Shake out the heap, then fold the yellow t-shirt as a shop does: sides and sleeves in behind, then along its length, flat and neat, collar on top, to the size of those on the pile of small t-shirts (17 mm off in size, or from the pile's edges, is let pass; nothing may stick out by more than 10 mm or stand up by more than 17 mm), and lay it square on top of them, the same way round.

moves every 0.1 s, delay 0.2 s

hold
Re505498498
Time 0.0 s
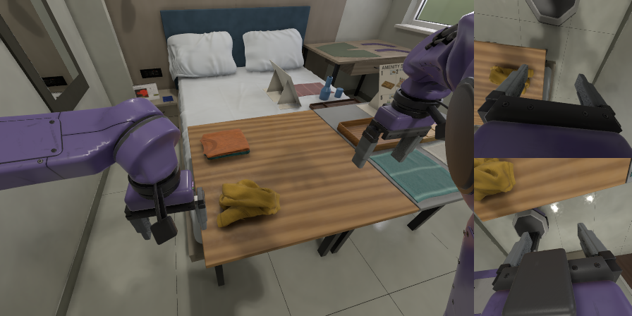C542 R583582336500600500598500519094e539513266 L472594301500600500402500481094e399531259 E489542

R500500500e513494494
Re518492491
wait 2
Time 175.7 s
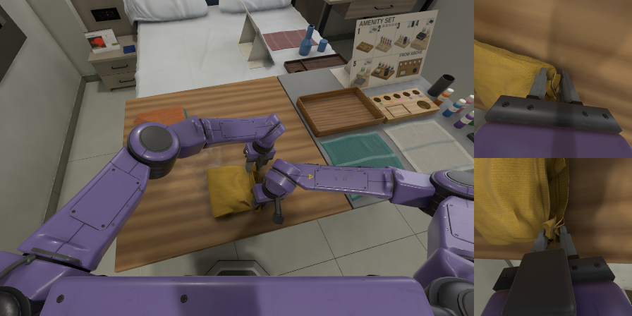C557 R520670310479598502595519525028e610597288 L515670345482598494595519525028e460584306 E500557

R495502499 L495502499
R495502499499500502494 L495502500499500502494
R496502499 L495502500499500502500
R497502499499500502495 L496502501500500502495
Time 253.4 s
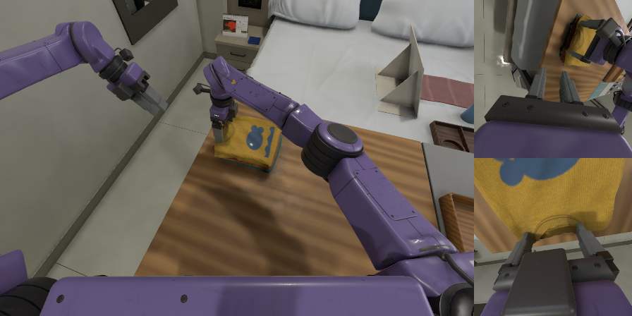C557 R490641368500600499468499405090e548585308 L446608359552585494584447490030e389551284 E500557

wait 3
R500495500
R500488500
R500482500
R501479498500500500490
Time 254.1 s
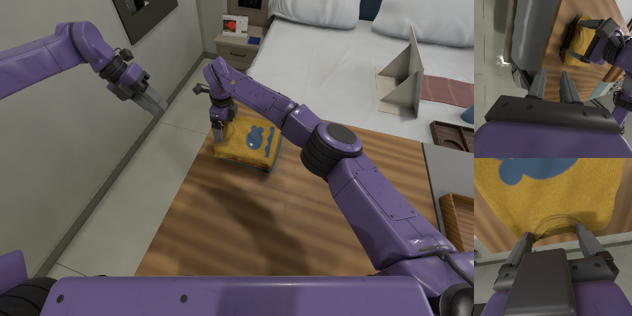C557 R490641368500600500468500405090e547585308 L446608359553585494584447490030e389551284 E500557

R501480493
R501483487500500500469
R500484477501500500500
R499486467503500499483e530505503
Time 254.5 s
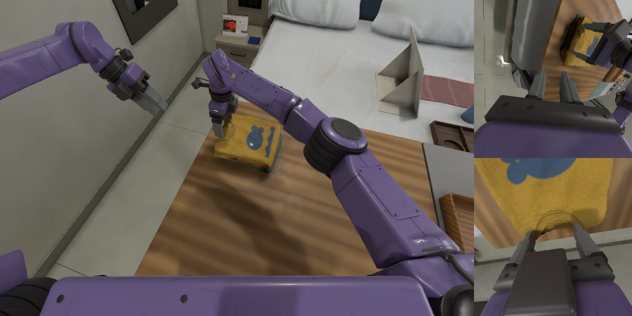C557 R490635368500600500468500405080e549582308 L446608359553585494584447490030e389551284 E500557

R497490460508500497500
R496494456512500496484
R495497455516500495500
R494499454517500494486
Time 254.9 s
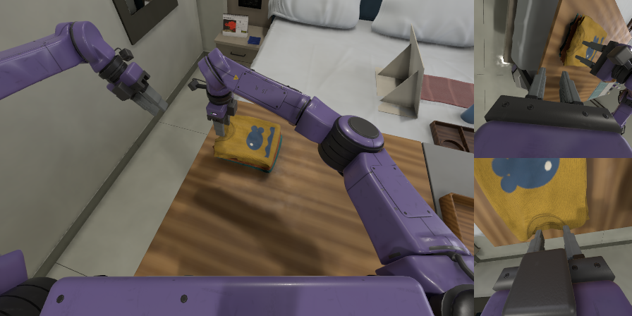C557 R489630359501600503468503405040e557583309 L446608359553585494584447490030e389551284 E500557

R494501456516500494500
R493503459514500495497
R493513463
R493523466505500498495
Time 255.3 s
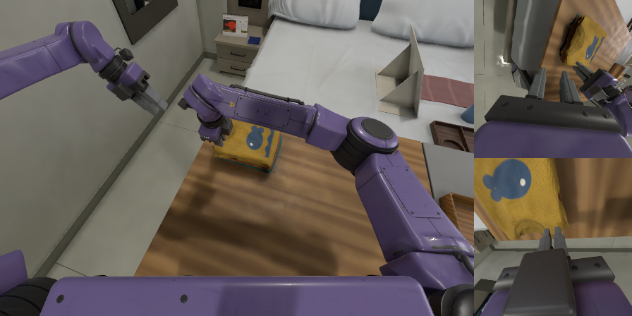C557 R488630345507597521469522408010e564583309 L446608359553585494584447490030e389551284 E500557

R494528473
R495525480
R497517488
hold
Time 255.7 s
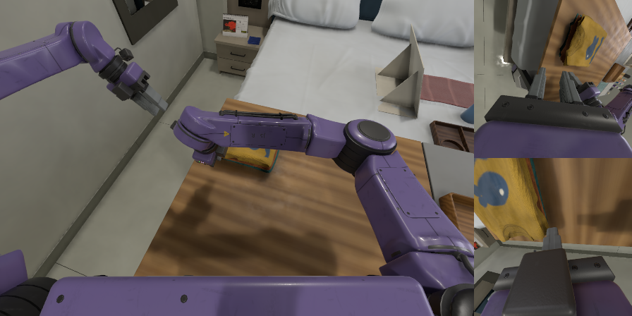C557 R486635334510595529470531410000e564585309 L446608359553585494584447490030e389551284 E500557

hold
hold
hold
R499502501
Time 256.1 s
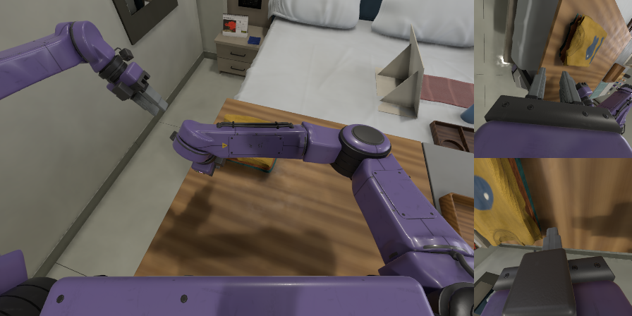C557 R485639331510595529470531410000e563588309 L446608359553585494584447490030e389551284 E500557

R499503503
R498506505e498508498
R498508506e497509498
R498509507
R498509508
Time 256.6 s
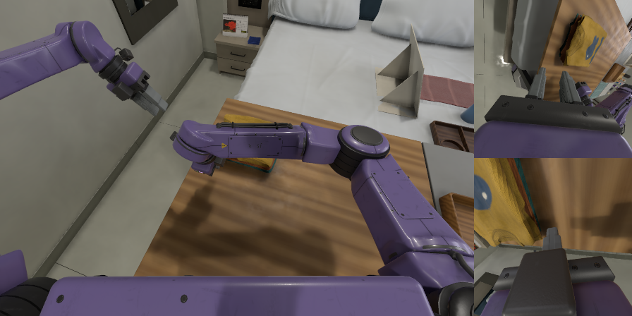C557 R485640332510595529470531410000e563589309 L446608359553585494584447490030e389551284 E500557

R499507510
R501506510
R502504511
R504503511
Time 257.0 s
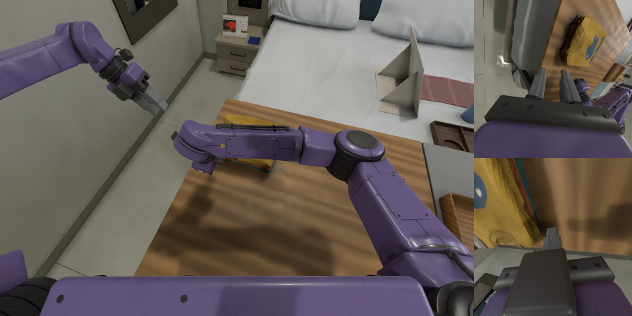C557 R484643334510595529470531410000e562591308 L446608359553585494584447490030e389551284 E500557

R504502512
R504501512
R504501512
R504500511
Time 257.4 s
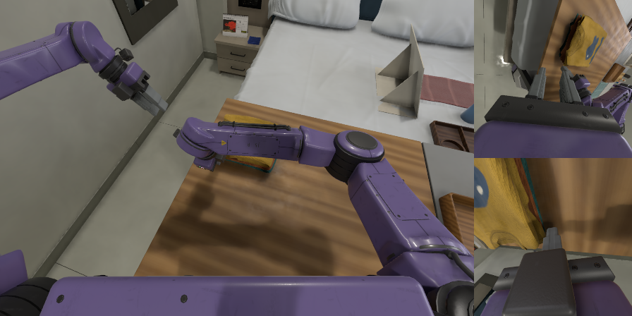C557 R485644338510595529470531410000e562591308 L446608359553585494584447490030e389551284 E500557

R503500509
R503500507
hold
hold
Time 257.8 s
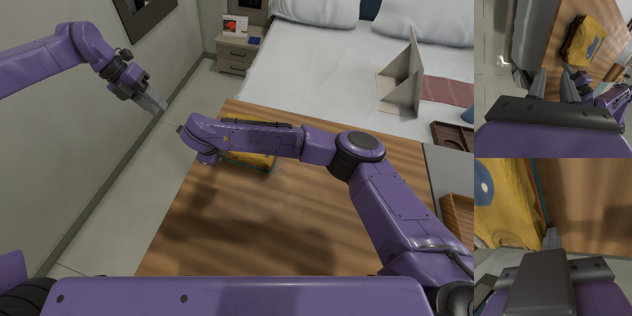C557 R486645341510595529470531410000e563591308 L446608359553585494584447490030e389551284 E500557

hold
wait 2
R499498497
R498497493
R496495488
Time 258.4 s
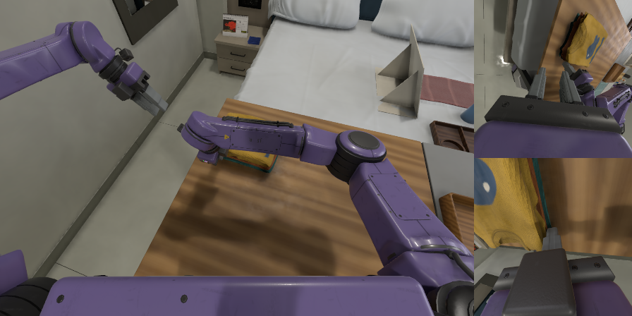C557 R486645342510595529470531410000e563591308 L446608359553585494584447490030e389551284 E500557

R495495485
R495494484
R496493483
R497494484
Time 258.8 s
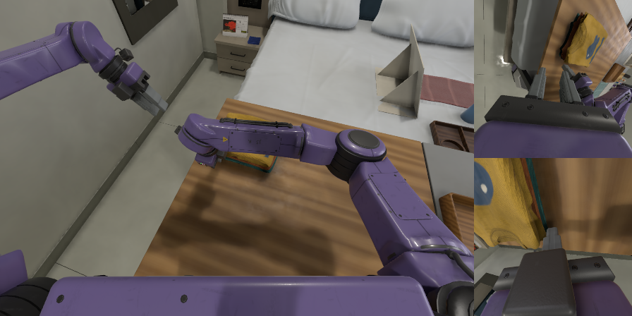C557 R485643339510595529470531410000e562591308 L446608359553585494584447490030e389551284 E500557

R498494486
hold
hold
hold
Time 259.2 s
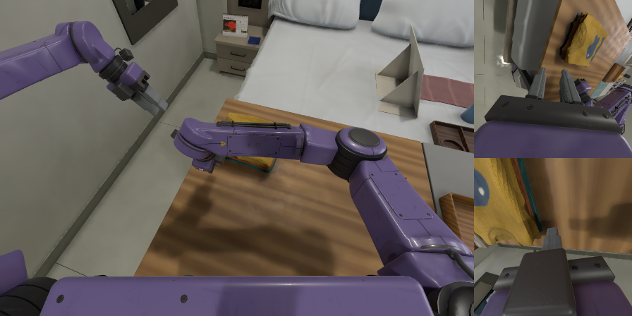C557 R484641334510595529470531410000e562589308 L446608359553585494584447490030e389551284 E500557

R500500499
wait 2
R502503503
R503506507
R506509512
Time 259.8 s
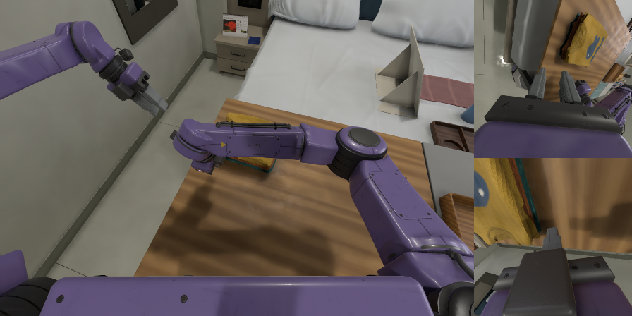C557 R484641333510595529470531410000e562589308 L446608359553585494584447490030e389551284 E500557

R507510515
R507508515
R506505515
R504502512
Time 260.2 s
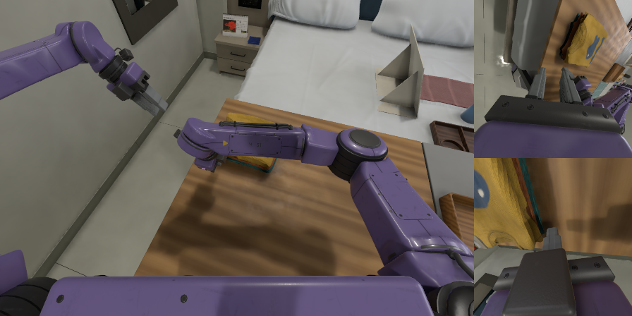C557 R486644337510595529470531410000e563590308 L446608359553585494584447490030e389551284 E500557

R503499510
R503497508
R502495507
R502494506
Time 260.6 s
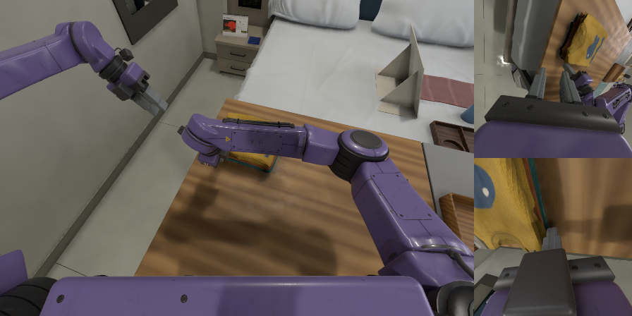C557 R487644341510595529470531410000e564591308 L446608359553585494584447490030e389551284 E500557

R502494507
R503496507
R503497507
hold
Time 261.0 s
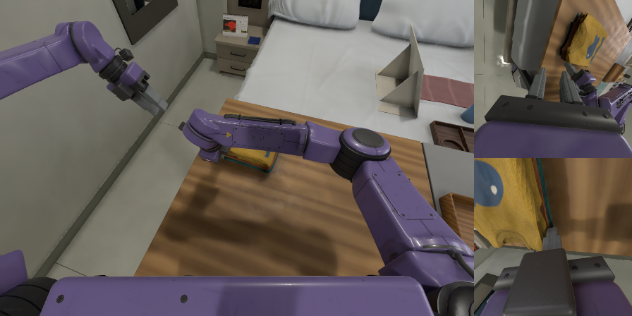C557 R488643343510595529470531410000e564590308 L446608359553585494584447490030e389551284 E500557

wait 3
R500500500
R500501499
R499502497
R498502494
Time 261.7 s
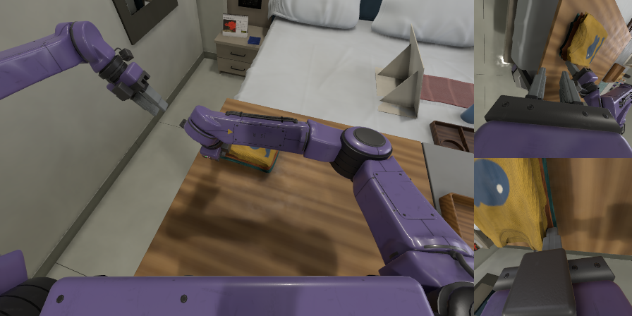C557 R488642344510595529470531410000e564589308 L446608359553585494584447490030e389551284 E500557

R497502491e499505499
R496500487
R494498483
R493493481
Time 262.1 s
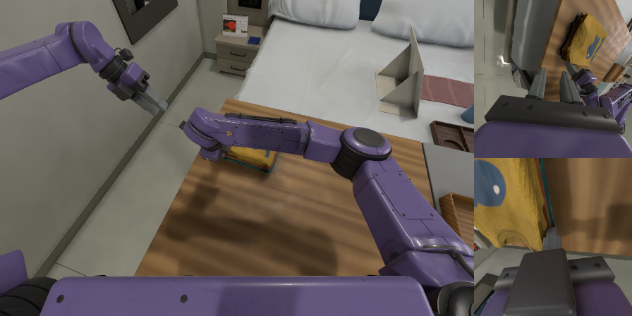C557 R488643343510595529470531410000e564590308 L446608359553585494584447490030e389551284 E500557

R494488481
R495487485
R497491490
hold
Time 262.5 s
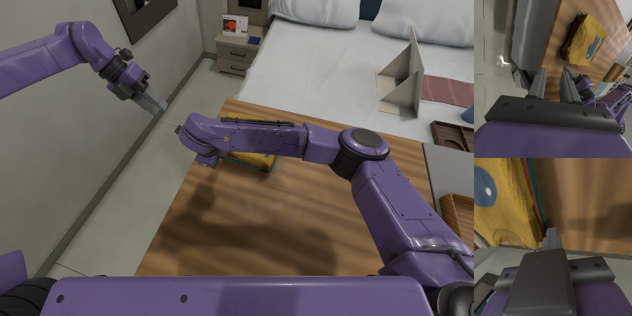C557 R486641337510595529470531410000e563589308 L446608359553585494584447490030e389551284 E500557

hold
hold
hold
R502495498500499500510
R503490496500497500509
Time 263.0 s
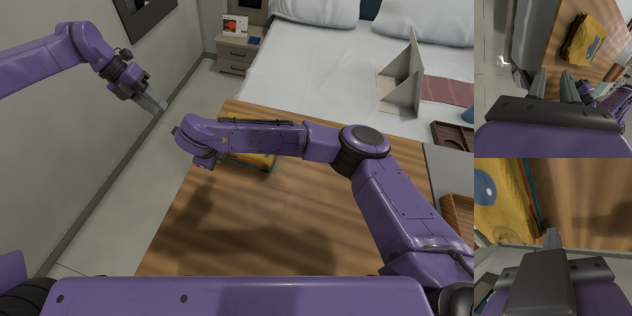C557 R485639335510595529470531410000e563588309 L446608359553585494584447490030e389551284 E500557

R505483493500494500500
R508477491500492500507
R511472488500489500500
R515468486499488500509
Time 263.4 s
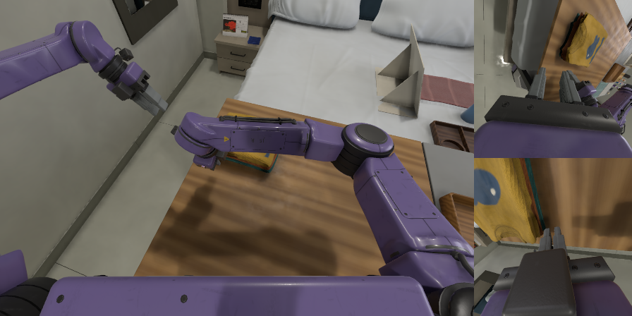C557 R486636334509595530472531409008e564586309 L446608359553585494584447490030e389551284 E500557

R521469485497485499500
R527470485495483497509
R534474485492482495500e532484496
R540477485490482494509 Le501497500
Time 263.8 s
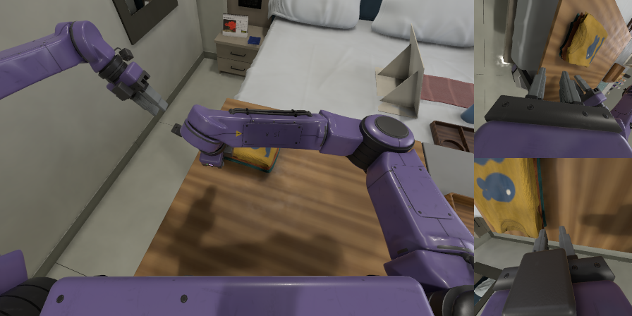C557 R490627330505595530484530406025e571581309 L446608359553585494584447490030e389551284 E500557

R544479485489482493500
R547481485488481493509
R549484485487481493500
R549486487487481493508e536487485
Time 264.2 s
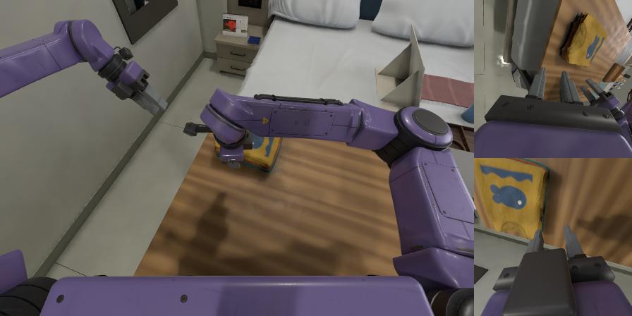C557 R502619325505597522505522403043e582575307 L446607359553585494584447490030e389551283 E500557

R546489488488481492500
R543490490489481493506
R539492491492479494500
R536493492495478497505
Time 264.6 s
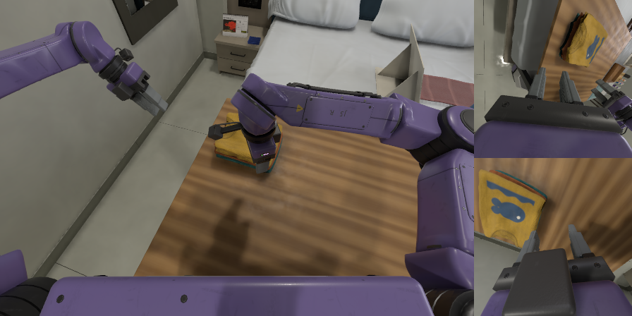C557 R517614321509599511527508404060e594571303 L446608359553585494584447490030e389551284 E500557

R534495493498477498500
R532495494499477499505
R531495494500477499500
R529495495500477500505
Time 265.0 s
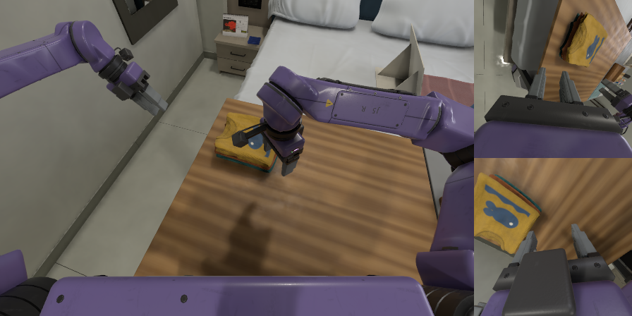C557 R529612318512599507549501413071e604567297 L446608359553585494584447490030e389551284 E500557

R528496495500477500500
R527496496500477500505
R525497496499477499500
R524497497500477499504
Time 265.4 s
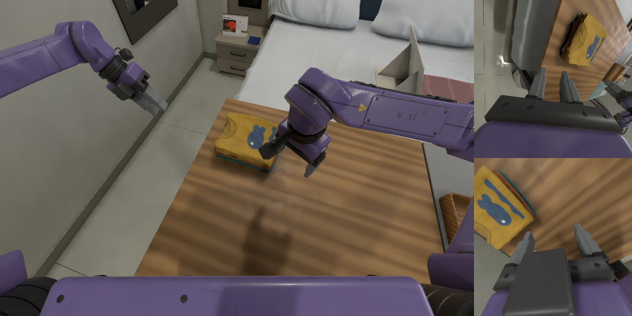C557 R538610317510599510570501428081e614565289 L446608359553585494584447490030e389551284 E500557

R521497497500479500500
R518498498500480500500
R514499498500483500500
R511499499500486500504
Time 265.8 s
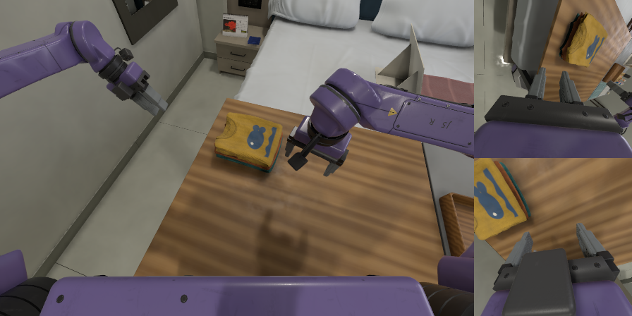C557 R546609316507599512585500448090e621564281 L446608359553585494584447490030e389551284 E500557

R508500499500489500500
R506500500500492500500
R504500500
R502500500500497500500
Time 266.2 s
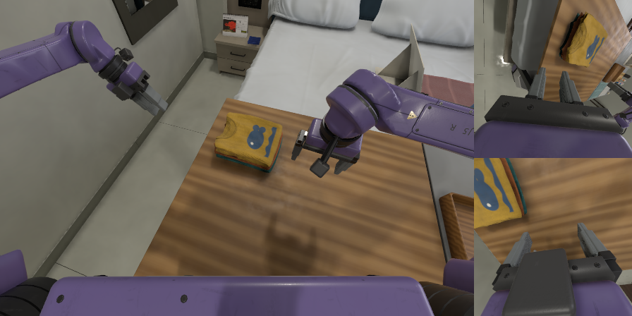C557 R550609315505599513593500464094e624565275 L446608359553585494584447490030e389551284 E500557

hold
hold
hold
L500498500500500500513
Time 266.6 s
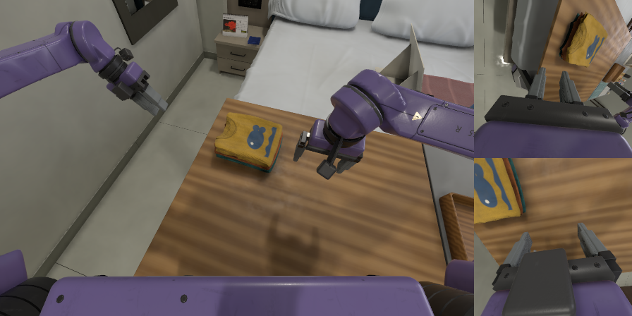C557 R551609315504599513595501468094e625565274 L446608359553585494584447490030e389551284 E500557

L500496500500500500532
L500493500
L500492500500500500520
L500491500
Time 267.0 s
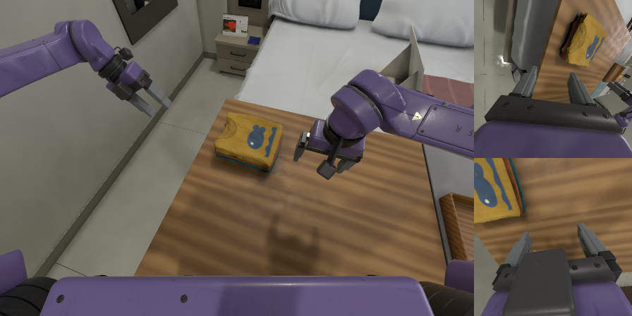C557 R551609315504599513595500468094e625565274 L446607359553585494584447490062e389551284 E500557

L500490500500500500512
L500491500
L500492500
hold
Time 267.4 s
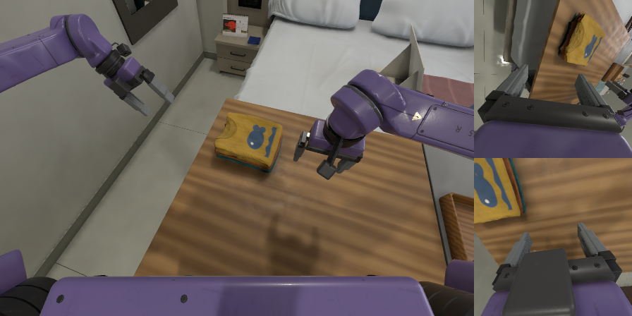C557 R551609315504599513595500468094e625565274 L446604359553585494584447490094e389550283 E500557

hold
hold
hold
hold
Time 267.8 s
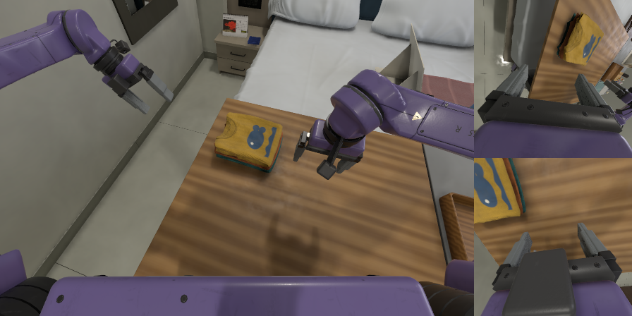C557 R551609315504599513595500468094e625565274 L446603359553585494584447490094e389549283 E500557

hold
hold
hold
hold
